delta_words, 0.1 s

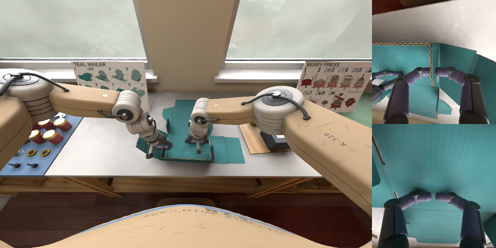R 56 606 339, 1 98 19, -100 0 3, 6, tips 0 -13 125, 0 10 125. L -106 551 279, 20 98 9, -98 20 5, 0, tips 0 9 128, 0 -6 130. Base. Head 0 52. Camera 1402, 0 79 62, 100 0 0

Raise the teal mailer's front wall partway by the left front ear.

R down 9 near 4 tipaway 0 open 11t500495505i500506505 L right 1 down 8 away 6 tipaway 0t500489495i500519486 E501500
